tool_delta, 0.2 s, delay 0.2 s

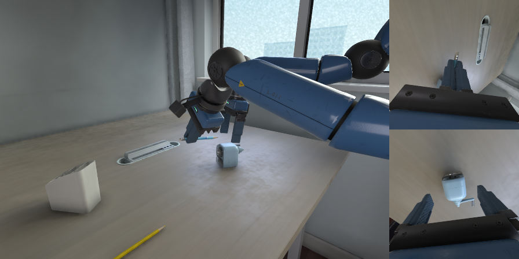R 118 238 713, -14 99 -3, -24 -1 97, 94. L -12 189 550, -33 80 49, -38 -59 71, 5. Camera 355, 0 29 96, 100 1 0

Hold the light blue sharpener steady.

R505500502500500500500 L507503500498500506495
